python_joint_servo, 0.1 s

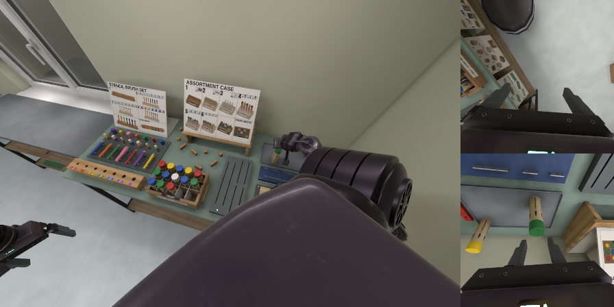R joints -34 28 37 99 -30 -45 64, 335 -601 961, 39 -41 -82, 72 69 0, 42. L joints 95 54 -113 86 -71 4 122, 510 342 1068, 0 0 -100, 0 100 0, 110. Torso joints 932. Base. Head -41 54. Camera 109 -48 1633, 44 -38 -81, -65 -76 0
right.servo_j([-0.599, 0.481, 0.643, 1.734, -0.521, -0.780, 1.118])
right.gripper.move(0.042)
left.servo_j([1.661, 0.948, -1.974, 1.501, -1.244, 0.076, 2.126])
left.gripper.move(0.110)
torso.move(0.932)
base.move(0.000, 0.000, 0.000)
head.move(-0.711, 0.948)

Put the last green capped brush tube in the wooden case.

right.servo_j([-0.598, 0.481, 0.638, 1.730, -0.515, -0.778, 1.116])
